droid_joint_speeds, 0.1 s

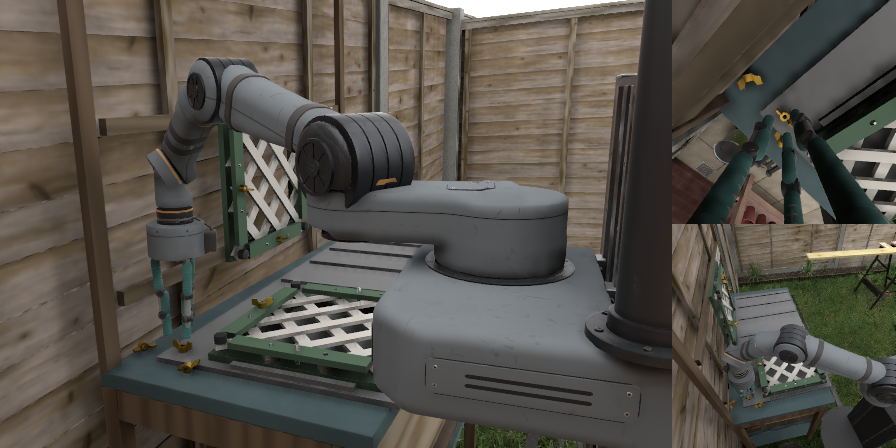R joints -5 36 67 64 -13 58 134, 629 -222 61, 1 3 -100, -2 -100 -3, 33. Torso joints 864. Base. Camera 27 612 476, 32 -92 -22, -94 -33 -1

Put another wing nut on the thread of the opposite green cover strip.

[-0.02, 0.02, 0.01, 0.03, 0.01, -0.05, 0.01, 0.75, 0.000, 0.000, 0.000, 0.00]
